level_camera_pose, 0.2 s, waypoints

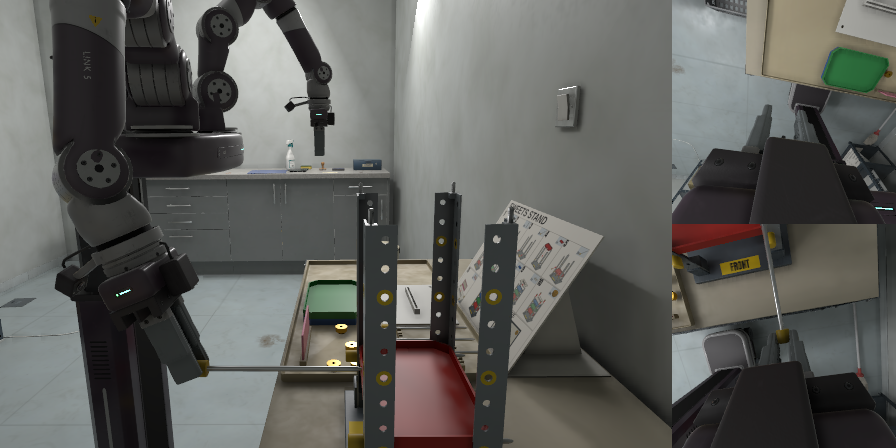R -164 247 452, 37 93 0, 0 0 -100, 16. L -50 56 1371, 0 100 0, 0 0 -100, 34. Base. Camera 444, 0 20 98, 100 1 0
R459562363537593500500500400016 L488514593500600500500500400034 B500500500

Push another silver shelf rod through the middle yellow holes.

R461562363537593500500500400000
